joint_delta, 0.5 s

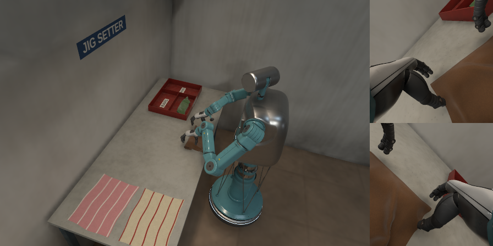R joints 48 31 -67 122 15 -93 70, 443 -98 53, 0 0 -100, 100 1 0, 72, tips 15 3 124, 21 90 126, 4 90 125. L joints 39 27 -56 121 10 -95 61, 449 101 53, 1 0 -100, -100 0 -1, 74, tips 15 -3 125, 21 -92 125, 4 -91 125. Torso joints 295. Base. Camera 184 1285 1292, 19 -73 -66, -95 -31 6

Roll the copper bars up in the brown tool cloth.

R478496486468469534508501t500500500m500500500 L484506480470480546513501t500500500i500500500m500500500 B500500500
